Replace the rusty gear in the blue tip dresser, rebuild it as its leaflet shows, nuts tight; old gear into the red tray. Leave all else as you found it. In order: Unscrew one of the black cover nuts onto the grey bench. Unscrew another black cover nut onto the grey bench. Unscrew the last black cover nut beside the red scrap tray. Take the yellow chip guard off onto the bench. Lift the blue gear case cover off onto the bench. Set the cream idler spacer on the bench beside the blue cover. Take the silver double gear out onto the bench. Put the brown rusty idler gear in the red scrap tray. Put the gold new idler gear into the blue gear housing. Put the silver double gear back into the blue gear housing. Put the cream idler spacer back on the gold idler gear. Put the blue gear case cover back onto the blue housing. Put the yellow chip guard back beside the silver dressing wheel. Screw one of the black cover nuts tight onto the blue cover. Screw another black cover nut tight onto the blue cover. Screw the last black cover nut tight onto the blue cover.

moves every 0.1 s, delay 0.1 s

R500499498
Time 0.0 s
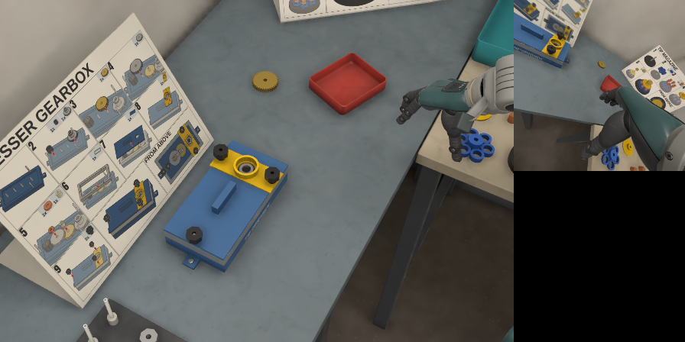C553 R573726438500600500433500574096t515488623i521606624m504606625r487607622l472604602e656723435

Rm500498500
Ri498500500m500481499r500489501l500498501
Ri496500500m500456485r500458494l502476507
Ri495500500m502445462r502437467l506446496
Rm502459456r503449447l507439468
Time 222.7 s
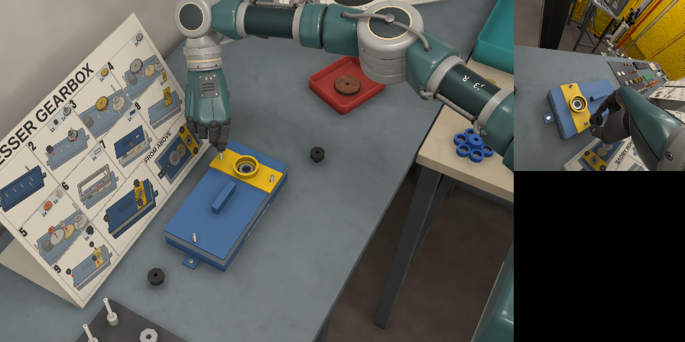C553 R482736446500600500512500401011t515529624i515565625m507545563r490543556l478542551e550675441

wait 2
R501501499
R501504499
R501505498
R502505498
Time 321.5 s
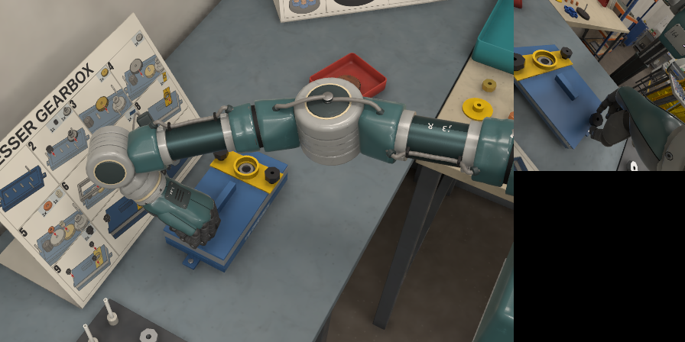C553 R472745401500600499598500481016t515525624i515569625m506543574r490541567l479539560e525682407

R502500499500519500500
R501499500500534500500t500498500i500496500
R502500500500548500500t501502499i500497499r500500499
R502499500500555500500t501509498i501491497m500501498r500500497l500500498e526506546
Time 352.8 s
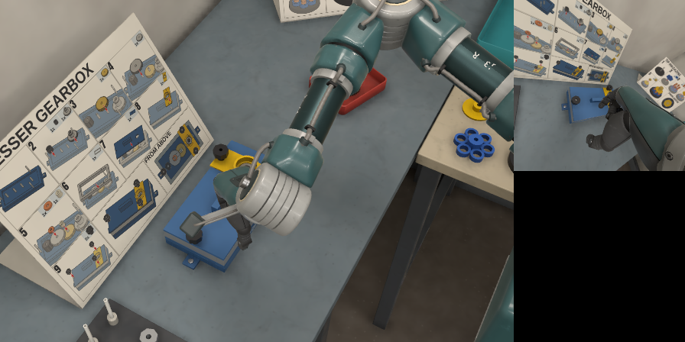C553 R491721390499600500462499593039t515509624i515584626m506544574r490540566l478539560e544651433

hold
hold
hold
hold
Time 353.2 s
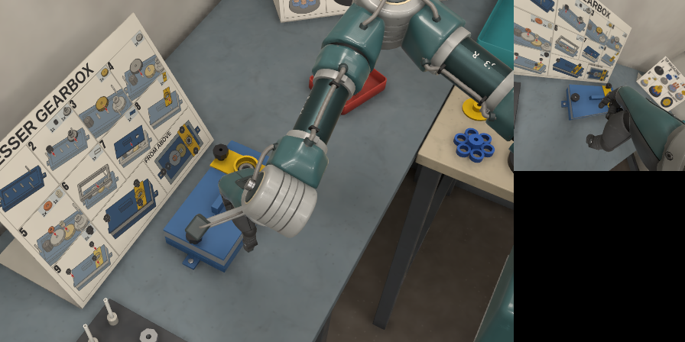C553 R492721390500600500462500593039t515509624i515584626m506544574r490540566l479539560e544651433

hold
hold
hold
hold
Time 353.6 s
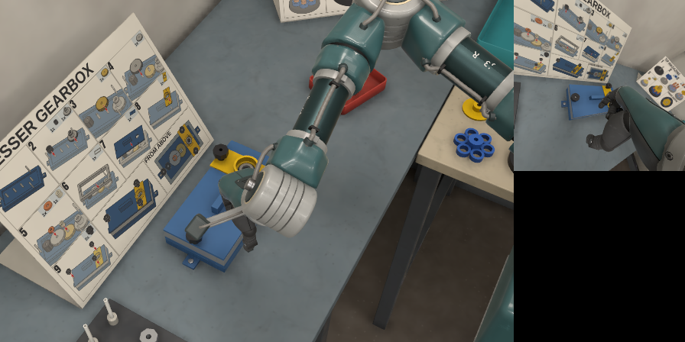C553 R492721390500600500462500593039t515509624i515584626m506544574r490540566l479539560e544651433

hold
hold
hold
hold
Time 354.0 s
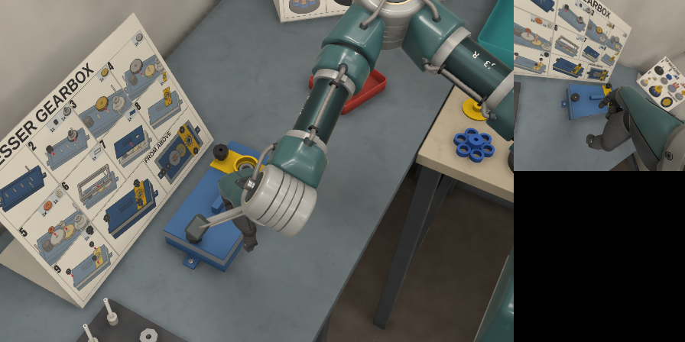C553 R492721390500600500462500593039t515509624i515584626m506544574r490540566l479539560e544651433

done
